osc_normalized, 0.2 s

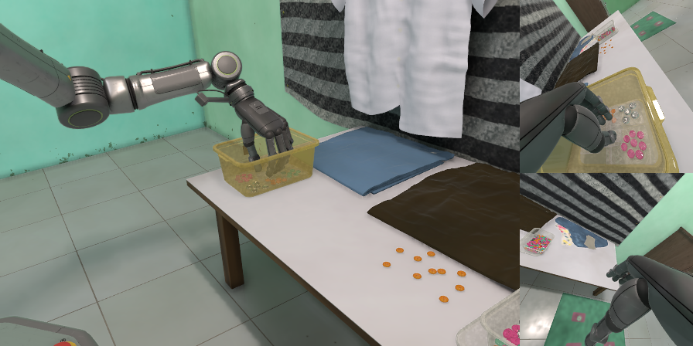R 567 -451 341, 0 0 -100, 100 0 0, 114, tips 18 -13 147, 25 124 148, 5 125 149, -15 125 145, -33 123 122. L 592 545 32, 0 0 -100, -61 79 0, 20, tips 18 -37 148, 25 -75 150, 5 -74 149, -15 -75 145, -33 -78 130. Camera 416 -403 454, 16 90 -41, 98 -21 -8

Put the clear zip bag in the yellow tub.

[0.000, 0.000, 0.000, 0.000, 0.000, 0.000, -1.00, 0.000, 0.000, 0.000, 0.000, 0.000, 0.000, 0.000, 0.000, 0.000, 0.000, 0.000, 0.000, 0.000, 0.000, 0.000, 0.003, 0.000, 0.118, 0.000, 0.000, 0.000, 0.45, -0.002, 0.041, -0.005, 0.000, -0.039, 0.000, 0.000, -0.044, 0.000, 0.000, -0.043, 0.002, 0.001, -0.046, 0.001]
